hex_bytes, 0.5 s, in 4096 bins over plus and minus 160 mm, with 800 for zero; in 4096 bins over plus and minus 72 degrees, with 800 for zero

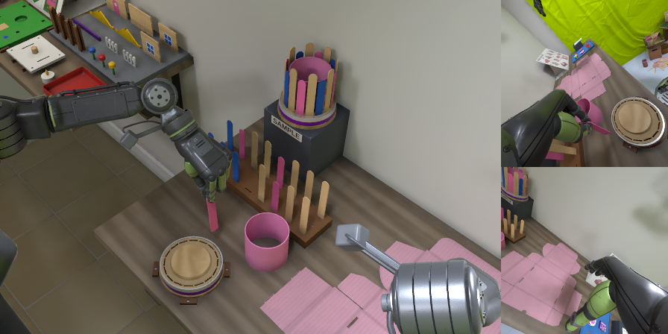R 218 616 321, 0 100 0, 71 0 70, 96, tips 15 -12 123, 21 106 124, 4 106 125, -13 107 122, -28 104 102. L -82 857 717, 10 99 -7, -76 12 64, 0, tips 15 -38 124, 17 -50 125, 6 -45 63, -10 -42 56, -22 -42 51. Base. Camera 1015, 0 73 68, 100 0 0

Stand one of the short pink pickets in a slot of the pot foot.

800800800800800800000800800800800800800800800800800800800800800800BC570B81E80D8A0CE6FED800800800800800800800800800800800800800800800800800800
